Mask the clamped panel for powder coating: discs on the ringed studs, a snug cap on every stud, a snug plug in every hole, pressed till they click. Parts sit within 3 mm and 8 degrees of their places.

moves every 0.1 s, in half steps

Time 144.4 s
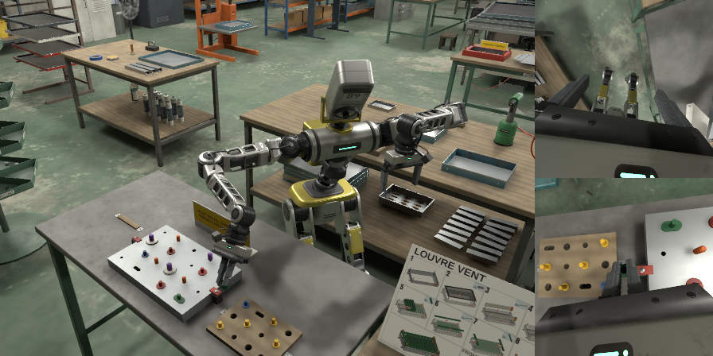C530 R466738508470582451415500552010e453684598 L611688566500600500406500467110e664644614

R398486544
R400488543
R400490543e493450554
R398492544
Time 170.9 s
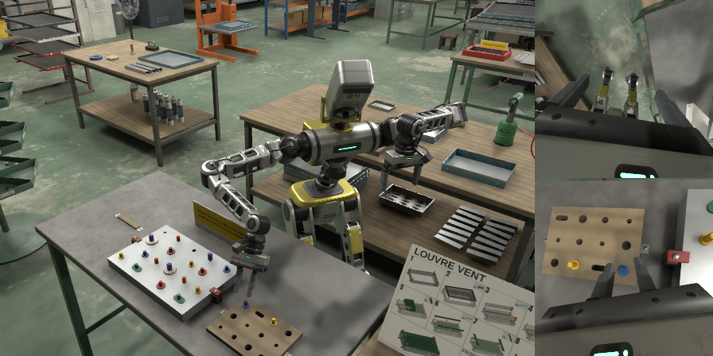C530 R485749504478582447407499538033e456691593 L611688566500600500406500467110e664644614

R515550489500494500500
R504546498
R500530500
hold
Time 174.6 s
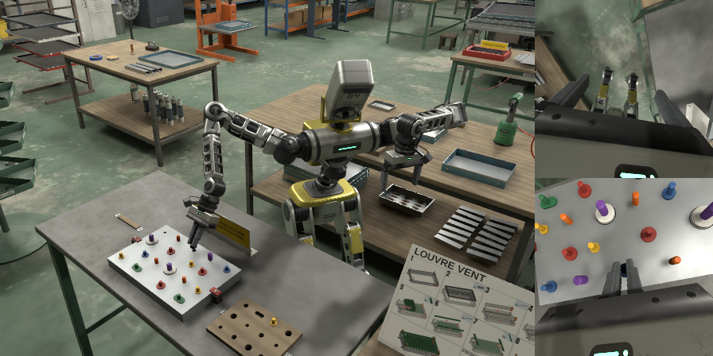C530 R436747565462582457425500566010e454656644 L611688566500600500406500467110e664644614

hold
hold
hold
R500512500
R500522500
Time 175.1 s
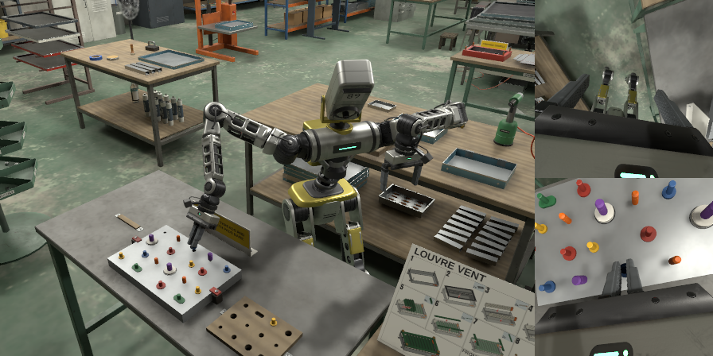C530 R436748565462582457424500566010e454657644 L611688566500600500406500467110e664644614

R500526500
R500526500
R500526500
R500534500
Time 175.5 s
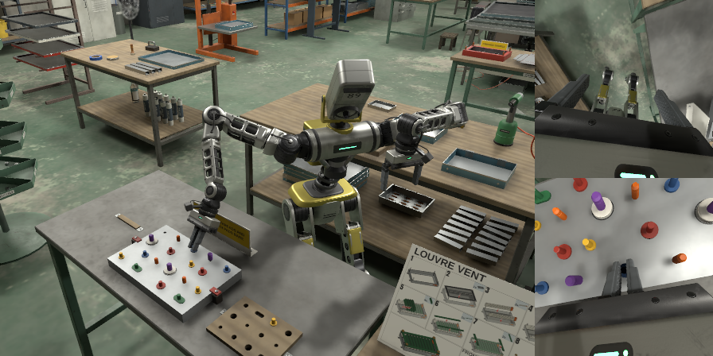C530 R436751565461581456425500566010e452660643 L612688567500600500406500467110e664644614

R500536500
hold
hold
R500516500
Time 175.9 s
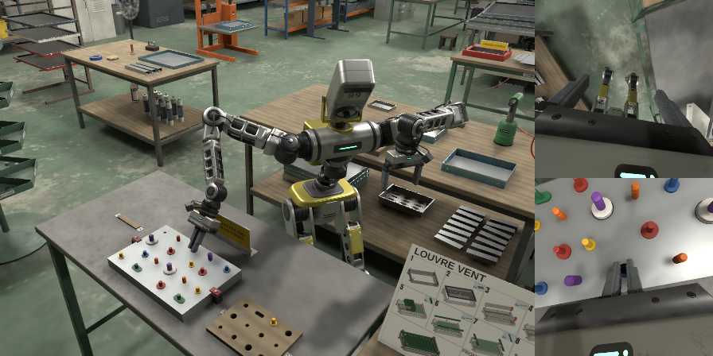C530 R436752565461580455425500566010e452661644 L612688567500600500406500467110e664644614

R500502500504500495514
R500500500
hold
hold
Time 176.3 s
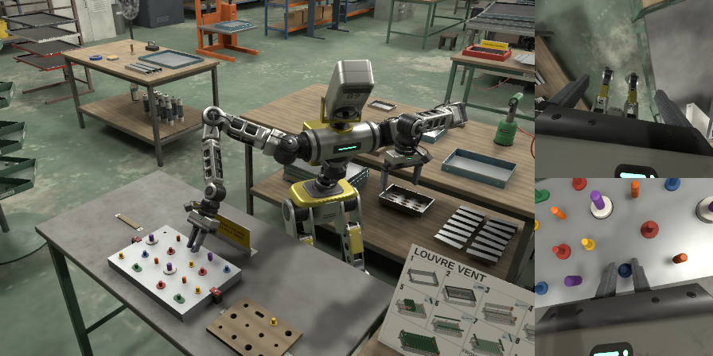C530 R436752565462582456425500566024e453660644 L611688566500600500406500467110e664644614

R500496500
R500478500
R503458497500500500510
R518450479500496500500
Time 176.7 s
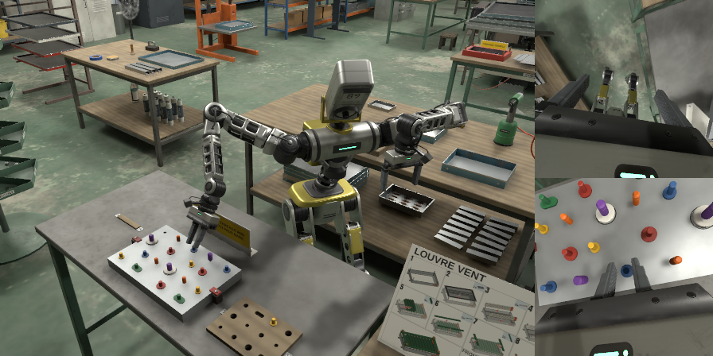C530 R437745564462582456424500566034e454657645 L611688566500600500406500467110e664644614

R537454458501490498500
R556468438501486498500
R568480424500486500500
R573488418500486500500
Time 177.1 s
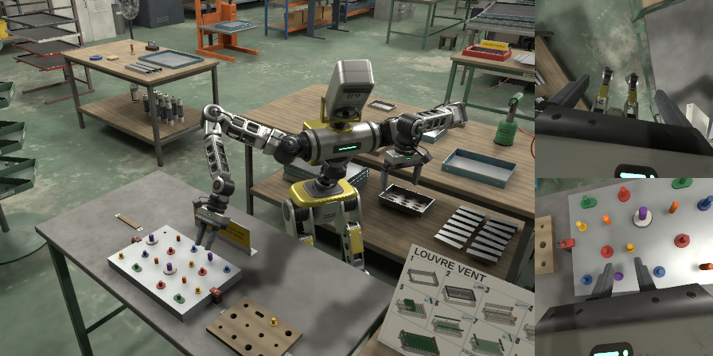C530 R450739550467582453418500558034e453656637 L611688566500600500406500467110e664644614

R573492418500486500500
R572496417499486502500
R572498417499484502500
R573500418500484500500
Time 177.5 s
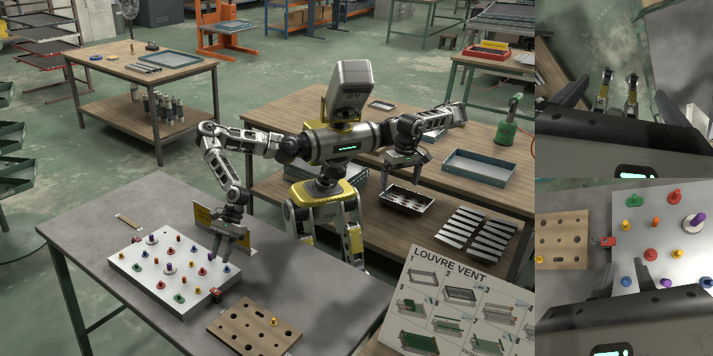C530 R466738532472582450412500548034e449666621 L611688566500600500406500467110e664644614

R575502417498486499500
R575504417498486499500
R573506418500484500500
R573508418500484500500
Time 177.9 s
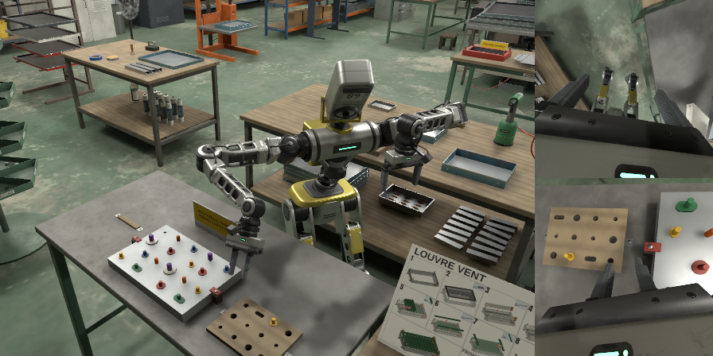C530 R482739514479582447407500538034e451680603 L611688566500600500406500467110e664644614

R573510418499486502500
R573514418499486502500
R572518420498484499500
R568522424498486499500
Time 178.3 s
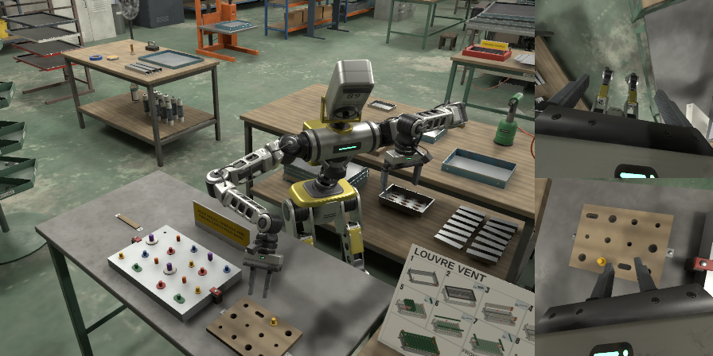C530 R496742498484582446404500529034e461695585 L611688566500600500406500467110e664644614

R563528430497486500500
R550540445499488502500
R534548463500490500500
R516550482
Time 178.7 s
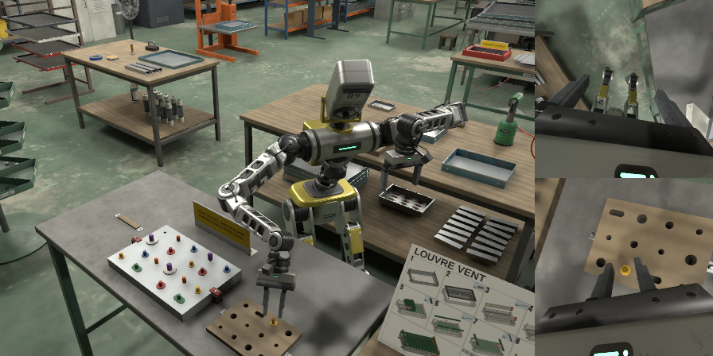C530 R508751485489582444402500520034e472704576 L611688566500600500406500467110e664644614

R504548495
R499530502
hold
hold
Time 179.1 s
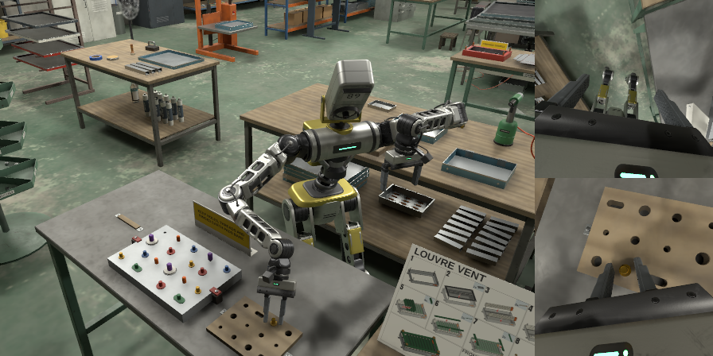C530 R507757485489582444402500520034e473706576 L611688566500600500406500467110e664644614

hold
R500500500500500500466
hold
hold
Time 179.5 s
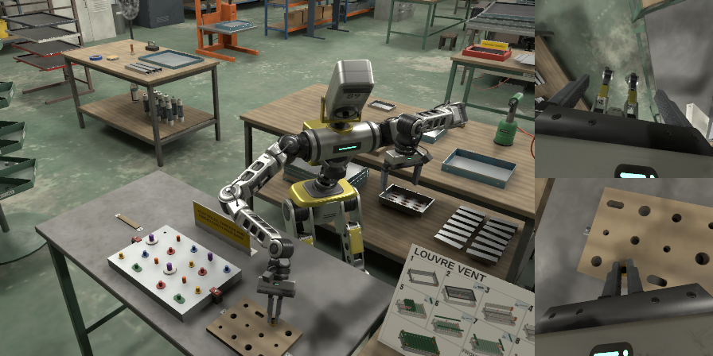C530 R507757485489582444402500520010e473706576 L611688566500600500406500467110e664644614

hold
R501496498
R501478498e496486499
R499458502
R485442514500506500500
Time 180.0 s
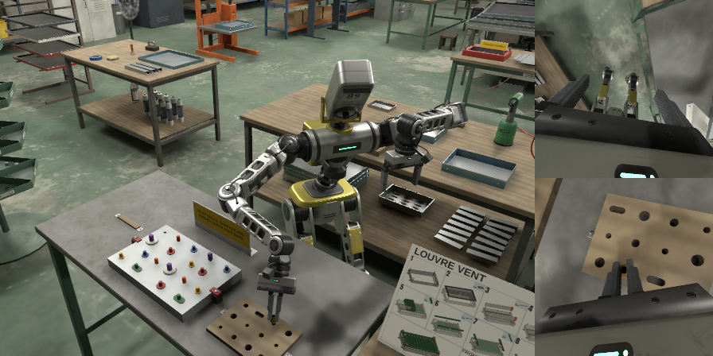C530 R508752485489582444402500520010e472704575 L611688566500600500406500467110e664644614

R470436529500514500500
R453442549500518500500
R437454564500520500500
R427468575500522500500
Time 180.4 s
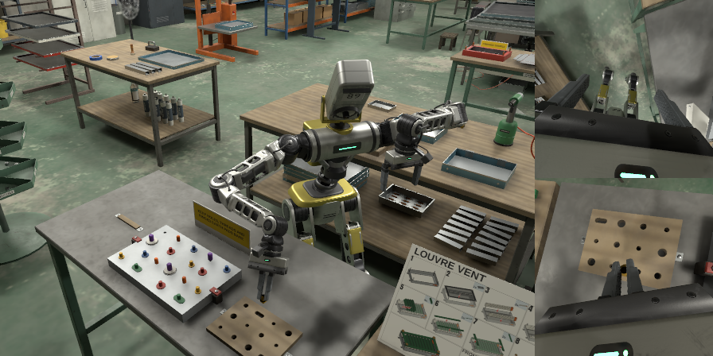C530 R500741493483582445404500529010e464697583 L611688566500600500406500467110e664644614

R425474578500522500500
R424480579503520500500
R424484579503520500500
R424488579500522500500
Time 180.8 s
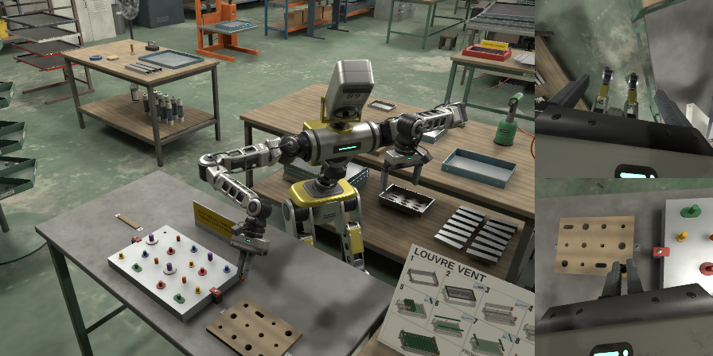C530 R483735510475582448410500544010e453684598 L611688566500600500406500467110e664644614

R424492579500522500500
R422494578501522498500
R422494578501520498500e493442579
R424494579502520501500
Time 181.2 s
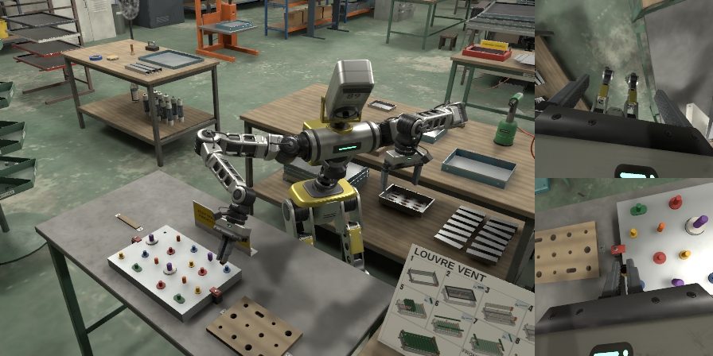C530 R467733527467582453419501558010e449669616 L611688566500600500406500467110e664644614

R424496579500522500500
R424500579500522500500
R424500579500520500500
R424500579502520501500
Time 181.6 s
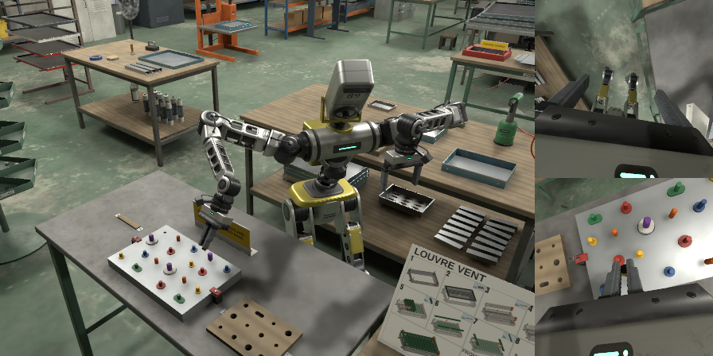C530 R448733547459582459430501572010e451658633 L611688566500600500406500467110e664644614

R424502579502522501500
R424506579500522500500
R424508579500520500500
R424510579500520500500
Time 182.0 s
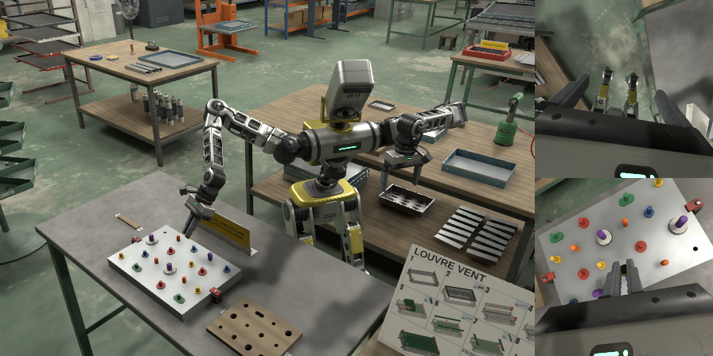C530 R431734564453582466442500582010e456653645 L611688566500600500406500467110e664644614

R424512579500522500500
R424516579502522501500
R428522578503520500500
R433528572500520500500
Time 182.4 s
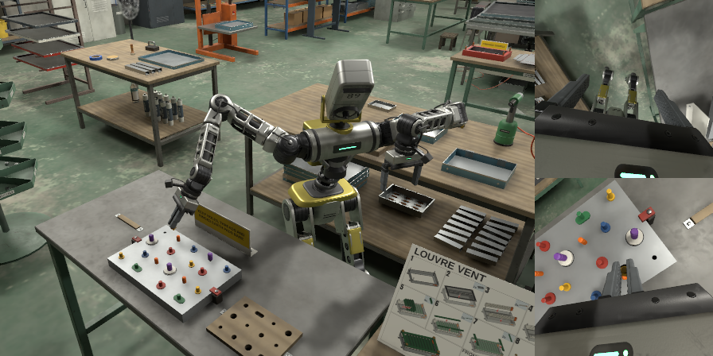C530 R414737582449582475456500590010e459652653 L611688566500600500406500467110e664644614

R442534561500518500500
R459542544500516500500
R475544526500512500500
R487528512
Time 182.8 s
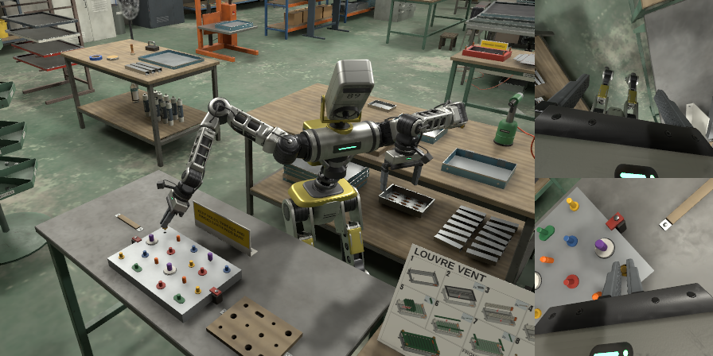C530 R405746592446582481467501594010e457656654 L611688566500600500406500467110e664644614

R497510503502502501500
hold
hold
R500510500
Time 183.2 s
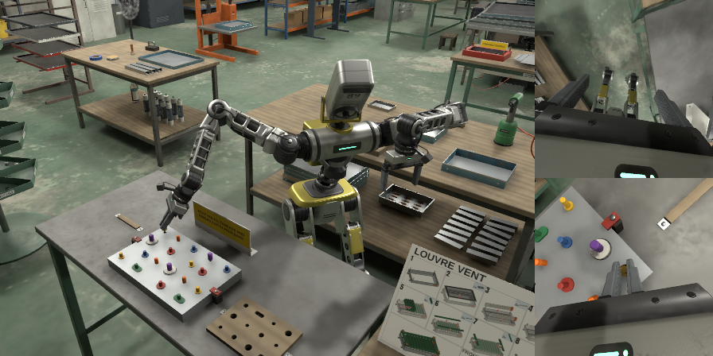C530 R404747592445582482468500595010e457657654 L611688566500600500406500467110e664644614

R500520500
R500526500
R500528500
R500528500
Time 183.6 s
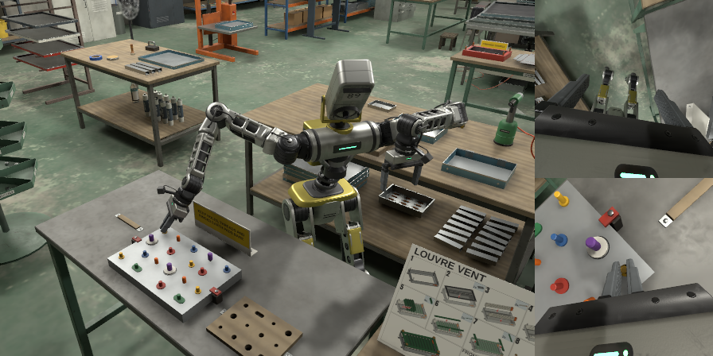C530 R404751592445581481468500595011e456660654 L611688566500600500406500467110e664644614

R500540500
R500542500
hold
hold
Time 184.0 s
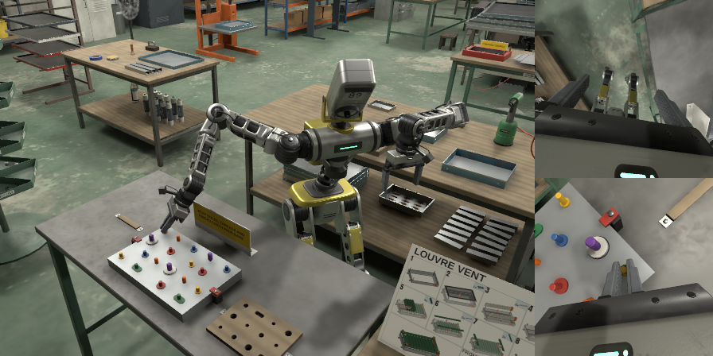C530 R404751592443580480468500595011e455662654 L612688567500600500406499467110e664644614

hold
R500520500
R500504500502500491513
R500500500
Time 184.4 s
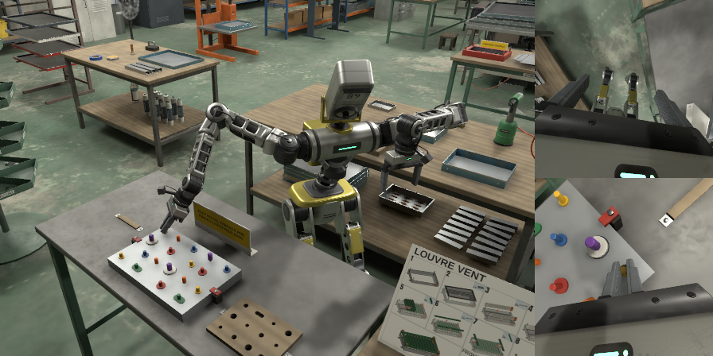C530 R404751592445581481468500595011e456661654 L611688566500600500406500467110e664644614

hold
hold
R500496500
R500478500
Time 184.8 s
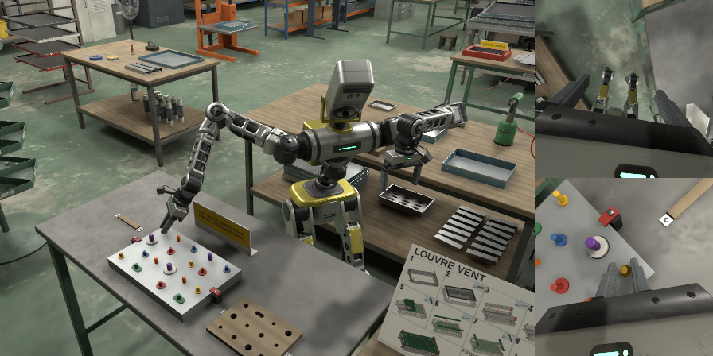C530 R404751592446582481468500595023e456660654 L611688566500600500406500467110e664644614

R500456500500500500540
R498436493500500500540
R496422480502498501516
R496412462
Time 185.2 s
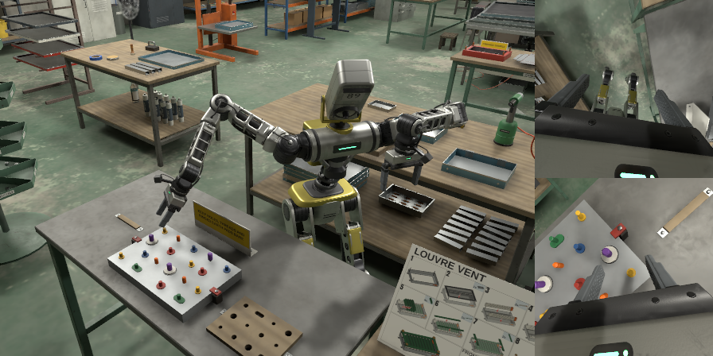C530 R404736589446582481467500594070e459652654 L611688566500600500406500467110e664644614

R497408445
R505414433
R516420427498498499500
R537426429
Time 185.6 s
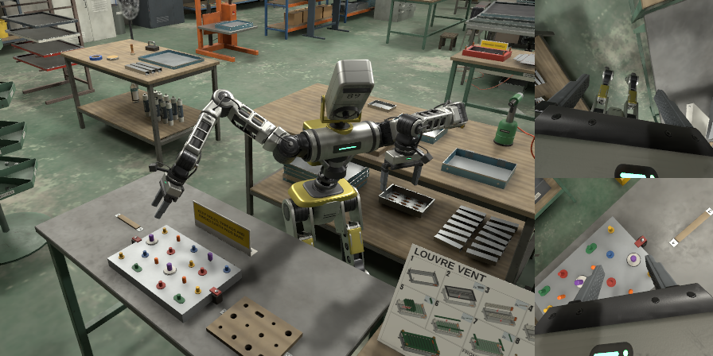C530 R406717575446582480466500594070e461645648 L611688566500600500406500467110e664644614

R558432439500498500500e504486483
R578444462e498506506
R588460484500498500500e490528523
R580480503e487538531
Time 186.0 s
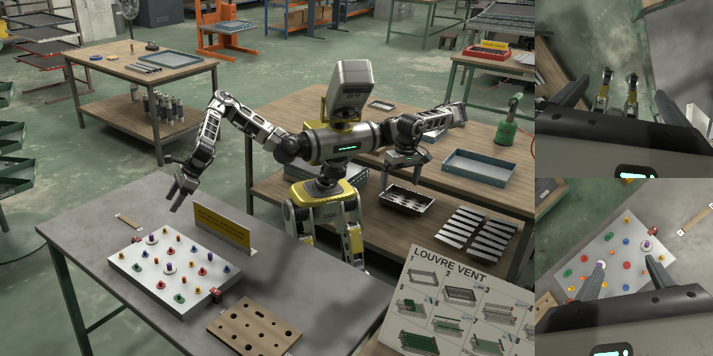C530 R421706568446582480465500594070e460646648 L611688566500600500406500467110e664644614

R565498511e486540525
R536504507e491526513
R511504502e496510505
hold
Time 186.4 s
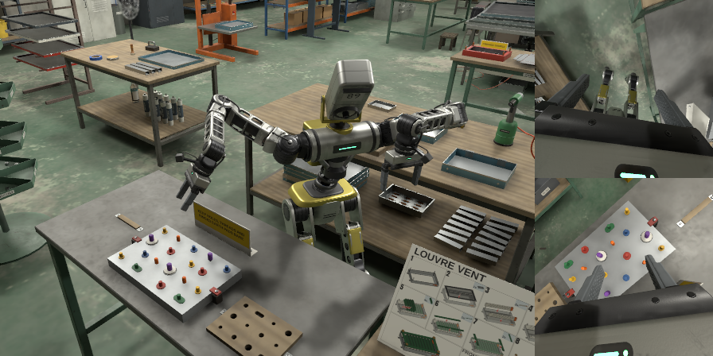C530 R430706569446582480465500594070e459651652 L611688566500600500406500467110e664644614

hold
R500500500
hold
hold
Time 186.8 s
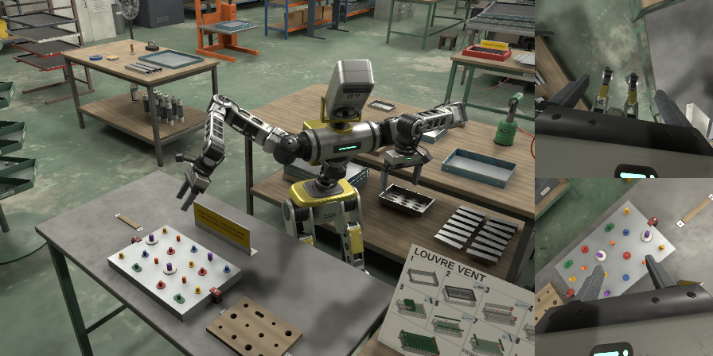C530 R430706569446582480465500594070e459651652 L611688566500600500406500467110e664644614

hold
hold
hold
hold
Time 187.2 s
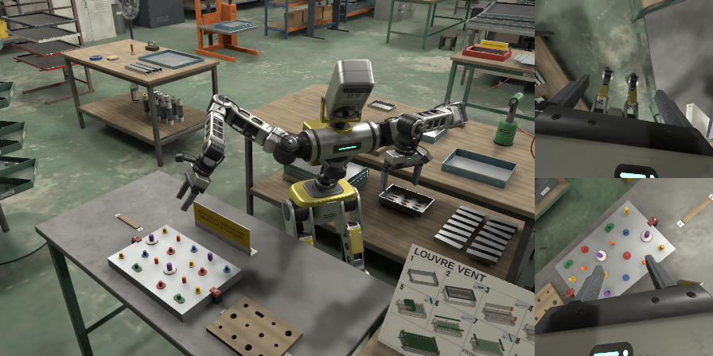C530 R430706569446582480465500594070e459651652 L611688566500600500406500467110e664644614

done
